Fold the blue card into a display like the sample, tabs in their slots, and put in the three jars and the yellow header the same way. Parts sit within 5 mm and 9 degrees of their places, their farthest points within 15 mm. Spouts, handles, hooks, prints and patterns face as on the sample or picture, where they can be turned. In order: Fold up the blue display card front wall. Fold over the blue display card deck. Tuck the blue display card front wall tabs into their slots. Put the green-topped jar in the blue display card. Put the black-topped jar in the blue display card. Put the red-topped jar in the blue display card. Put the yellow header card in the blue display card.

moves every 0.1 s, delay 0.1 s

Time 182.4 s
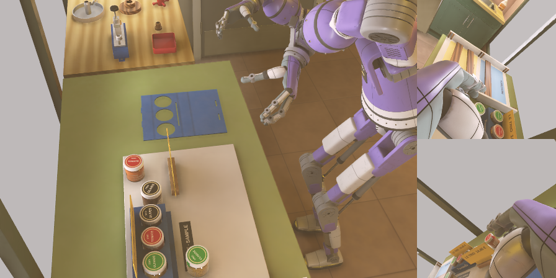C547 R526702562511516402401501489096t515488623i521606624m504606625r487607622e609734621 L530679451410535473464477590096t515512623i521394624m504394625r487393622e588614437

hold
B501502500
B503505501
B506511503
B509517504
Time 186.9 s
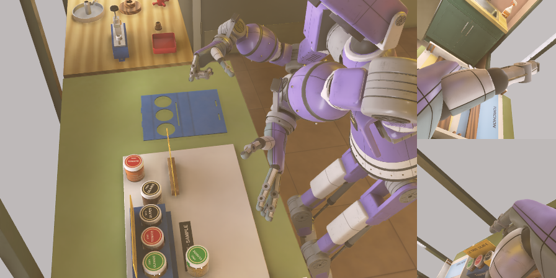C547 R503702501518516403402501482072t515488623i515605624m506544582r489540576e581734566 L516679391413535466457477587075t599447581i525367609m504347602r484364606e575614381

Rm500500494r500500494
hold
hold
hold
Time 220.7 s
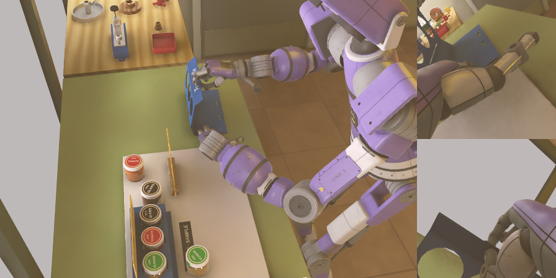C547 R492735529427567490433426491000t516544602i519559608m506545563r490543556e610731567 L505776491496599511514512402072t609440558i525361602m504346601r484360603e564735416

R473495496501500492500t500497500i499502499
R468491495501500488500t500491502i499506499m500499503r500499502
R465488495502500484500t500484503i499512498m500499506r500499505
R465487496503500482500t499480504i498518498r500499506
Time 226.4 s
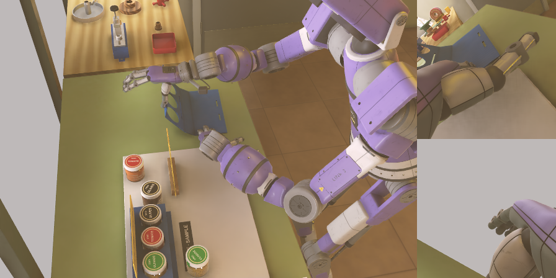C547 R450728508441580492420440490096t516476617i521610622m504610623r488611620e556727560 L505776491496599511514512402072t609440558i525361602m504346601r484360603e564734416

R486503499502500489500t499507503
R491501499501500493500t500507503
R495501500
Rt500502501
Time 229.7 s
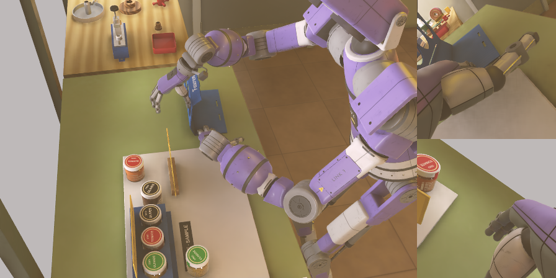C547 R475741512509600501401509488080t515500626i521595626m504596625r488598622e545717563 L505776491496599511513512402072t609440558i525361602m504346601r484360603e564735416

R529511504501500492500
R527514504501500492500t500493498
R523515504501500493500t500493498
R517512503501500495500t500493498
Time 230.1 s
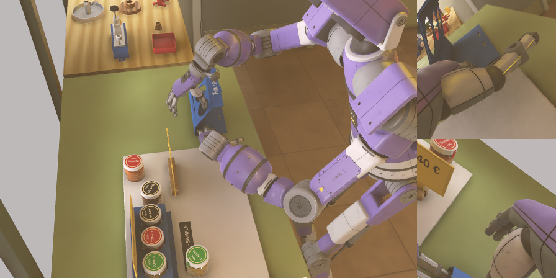C547 R487744513519598502403519488082t515500625i521597625m504597625r488598622e550718567 L505776491496599511513512402072t609440558i525361602m504346601r484360603e564735416

R510508502500500497500t501493498
R504504500t502493498
R501502500500500499500
Rt503493499
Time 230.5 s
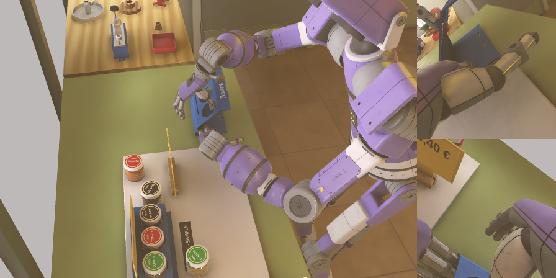C547 R492748514523597503404523488084t513497624i521597625m504597625r488598622e553719569 L505776491496599511513512402072t609440558i525361602m504346601r484360603e564735416

hold
Rt504492499i500501500m500502500r500501500
R499499499t504488498i500505500m500507500r500507500
R499498499t505479494i500511497m500512498r500511498
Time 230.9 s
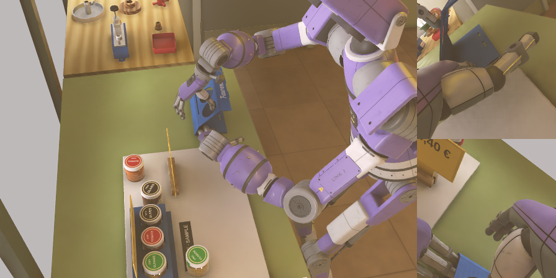C547 R493748514524597503404524488085t513497624i521597625m504597625r488598622e553719569 L505776491496599511513512402072t609440558i525361602m504346601r484360603e564735416

R500497499t505477493r500510498
R501496499t503483494i500506498
R502496499t502487495
R504495500
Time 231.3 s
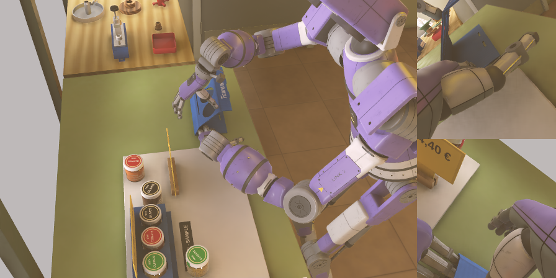C547 R493747514523597503404524488096t516486622i521608623m504609624r488609620e553718568 L505776491496599511513512402072t609440558i525361602m504346601r484360603e564735416

R508496501t502484493
R512498502t502482492
R514500502t501479491
R513501503t500487494
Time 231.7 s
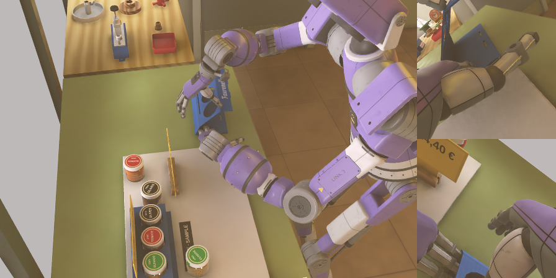C547 R496746514523597503403523488096t517484622i521609623m504609624r488609620e554718570 L505776491496599512513512402072t609440558i526361602m505346601r485360603e564735416

R507503502t499498499
R504503502t499503501
R501502501t498506502
Rt498507502
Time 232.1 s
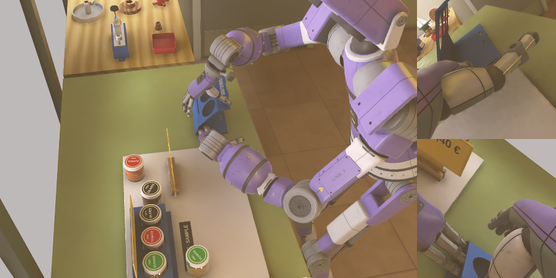C547 R500746515524597503404524488096t517473616i521609623m504609624r488609620e557718572 L505776491497599511513512402072t609440558i525361602m505346601r484360603e564735416

Rt498508502
Rt498508502
Rt498506502
Rt497503501
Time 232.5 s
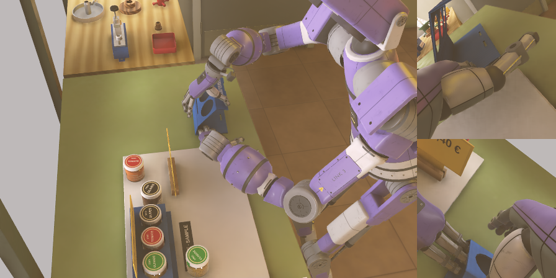C547 R501746515524597503404524488096t516481618i521609623m504609624r488609620e557718572 L505776491497599511513512402072t609440558i525360602m505346601r484360603e564735416

hold
Rt497499500
R497503501500501500500t497499500
R497506501t496499500
R498510500500501500500
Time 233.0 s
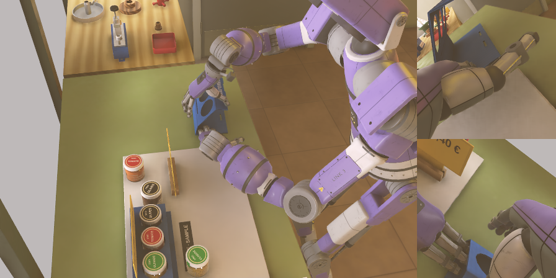C547 R500746515524597503404524489096t515480619i521609623m504609624r488609620e557718572 L505776491497599511513512402072t609440558i525360602m505346601r484360603e564735416

R499513500500501501500
R499516501
R500517501
R499518501499500502500e509501504
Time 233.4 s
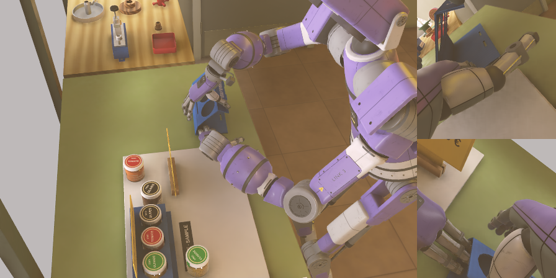C547 R501751515524597503403524490096t514477618i521609623m504609624r488609620e559720572 L505776491497599511513512402072t609440558i525360602m505346601r484360603e564735416

R498518501499500503500
R498517501500500504500
R499516501500500505500
R498512501499500505500
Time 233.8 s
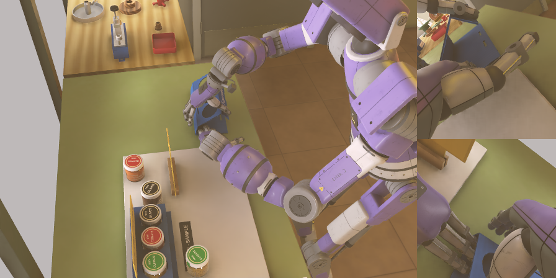C547 R501757515521598502403521490096t514476617i521609623m504609624r488609620e562721573 L505776491497599511513512402072t609440558i525361602m505346601r484360603e564734416

R498509501499500504500t499504501
R498505501499500503500
hold
R497501501500500501500
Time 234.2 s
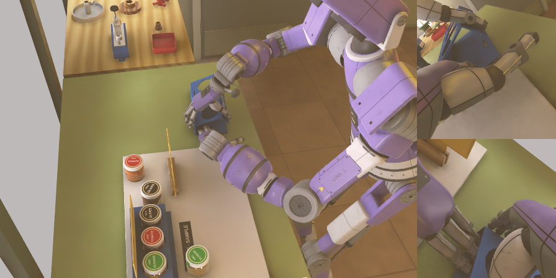C547 R502760515516599502402516490096t514477617i521609623m504609623r488609620e565721574 L505776491497599511513512402072t609440558i525361602m505346601r484360603e564735416

hold
R497502500t500500501i500497501m500498501r500499501
R497502500500500501500t501502501i500495502m500496502r500497502
R498503500499500503500t501503501r500496502
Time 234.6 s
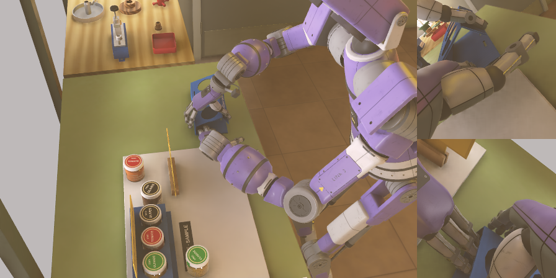C547 R501760515516599502402516490096t514477617i521609623m504609624r488609620e565721574 L505776491497599511513512402072t609440558i525361602m505346601r484360603e564735416

R499504500499500505500m500496501r500495501
R499504501499500506500t500505502i500500501m500499500r500496500
R499504500499500507500t500512504i500499500m500498500r500496500
R499504500499500508500
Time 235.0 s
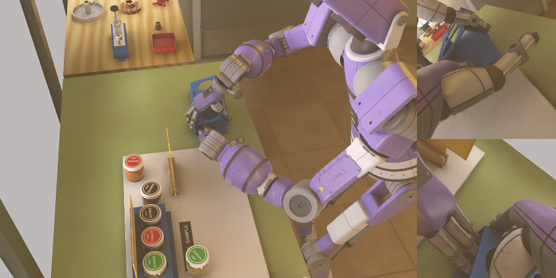C547 R502761515510599501401510490096t515477617i521604625m504604625r488604622e568721575 L505776491497599511513512402072t609440558i525361602m505346601r484360603e564735416

R499505500499500508500
R500505500499500508500i500498500
R500505500499500508500i500497501
R500505500499499507500t500507502i500496501m500499500
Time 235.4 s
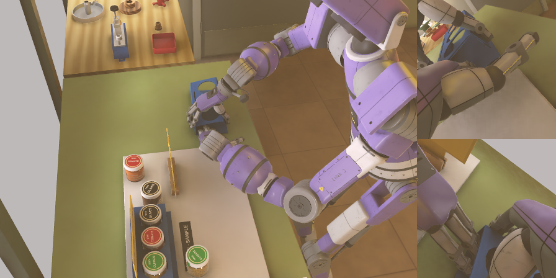C547 R502762515499600500401499490096t515482620i521604625m504603625r488602622e573722577 L505776491497599511513512402072t609440558i525361602m505346601r484360603e564735416

R499505500499499505500
R499504500499500503500t500508502i500495501
R499503500500500502500
Rt500509503i500493502m500498501
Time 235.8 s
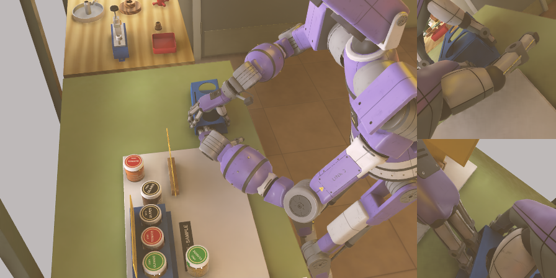C547 R502763515491600499401491490096t515483620i521604625m504602625r488602622e577722578 L505776491497599511513512402072t609440558i525361602m505346601r484360603e564735416

hold
hold
R498503500
R497504500t500509502i500492502
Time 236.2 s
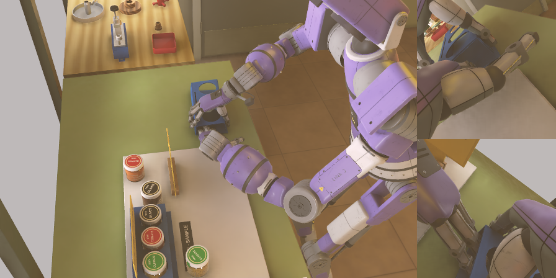C547 R502763515490599499401490489096t515484621i520604625m504601626r488602622e577722578 L505776491497599511513512402072t609440558i525361602m505346601r484360603e564735416

R496505500
R496507500
R496508500
R497509500t499507502i501489503
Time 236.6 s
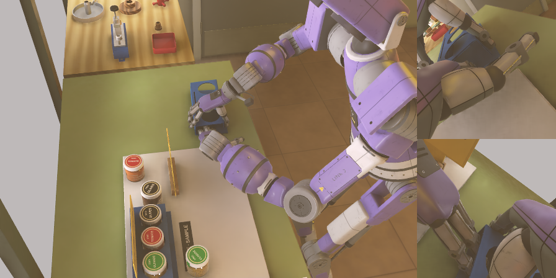C547 R501764515489599499401489489096t515485621i520605624m504601626r488602622e577722578 L505776491497599511513512402072t609440558i525361602m505346601r484360603e564734416

R498509500
R498509500t499509502i500487503m500499500
R499509500t499511502
Rt499512503i500486504m500498500
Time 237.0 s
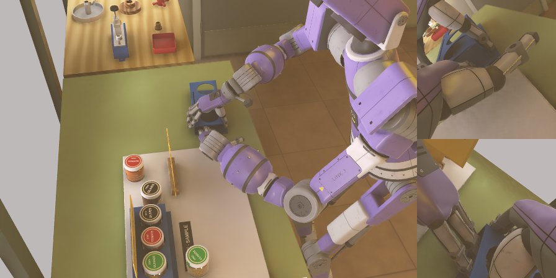C547 R501764515488599499401488490096t515484621i521605624m504601626r488602622e577722577 L505776491497599511513512402072t609440558i525361602m505346601r484360603e564734416

Rt499512502i500484504
Rt499512502i500483504
Rt499513502i501483503m500499500
Rt499512502i500481504m500498500
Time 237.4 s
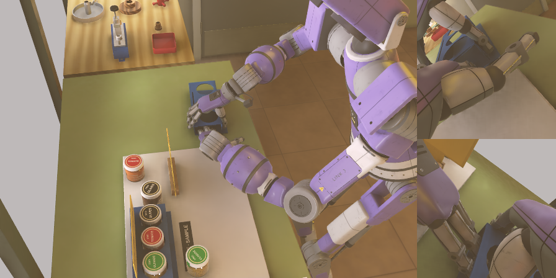C547 R500764515488599499401488490096t515488622i520605624m504599626r488602622e578723577 L505776491497599511513512402072t609440558i525361602m505346601r484360603e564735416

Rt499513502i500481504
hold
Rt499516502i500479504m500497500
R500506501i500478504
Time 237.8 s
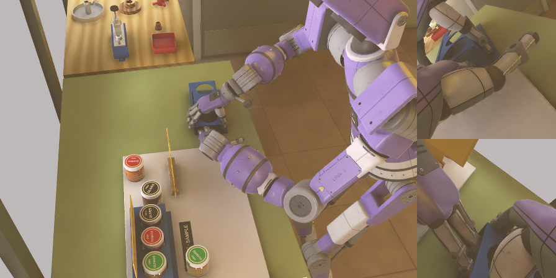C547 R500765515488599499401488490096t514490622i520604624m504598626r488602622e577723577 L505776491497599511513512402072t609440558i525360602m505346601r484360603e564735416

R500505501t499517502i500477504
R501504500t499517502i500476504m500496500
R501503500t499518502i500475504
R501503500t499519502m500495500
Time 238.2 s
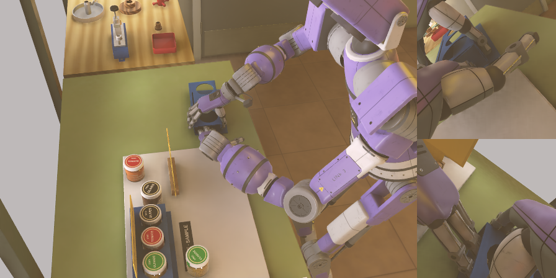C547 R501764515489599499401489490093t514492622i521603625m504598626r488602622e577723577 L505776491497599511513512402072t609440558i525360602m505346601r484360603e564735416

R501504501
Rt499518502
hold
hold
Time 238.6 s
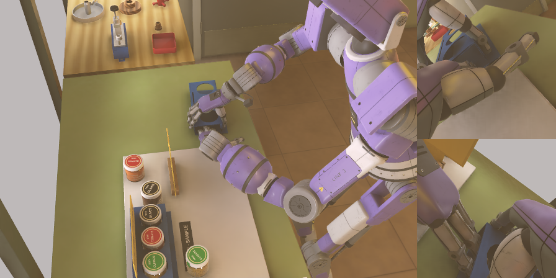C547 R501764515489599499401489490093t514493623i521603625m504598626r488602622e577722577 L505776491497599511513512402072t609440558i525360602m505346601r484360603e564735416

Rt499511502i500483504m500496501
R501504500t499507501i500486503m500498500
Rt499505501i501487503m500499500
R502504501t499508501i500478504m500497500
R503504501t500521502i500471504m500492500
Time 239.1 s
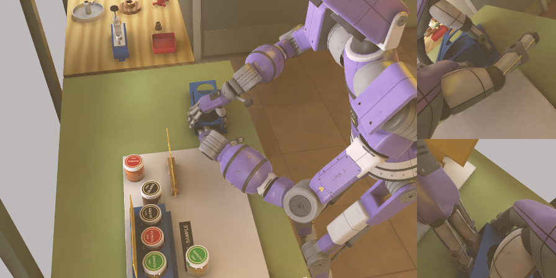C547 R501764515489599499401489490095t514492623i521605624m504599626r488602622e578722577 L505776491497599511513512402072t609440558i525361602m505346601r484360603e564735416

R503504501t499514502i500480504m500493501
R503504500t499510501i500483503m500495500
Rt499507501i500486503
Ri500486503
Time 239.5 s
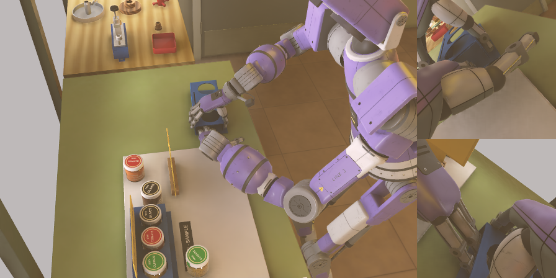C547 R502764515489599499401489490094t515492623i521603625m504600627r488602622e578722578 L505776491497599511513512402072t609440558i525360602m505346601r484360603e564735416

R501504500t499502500i500491502m499499500r500499500
Rt500501500i500492502m500497500
Rt500503500i500489503
Rt499505501i500486504m500495501r500498501
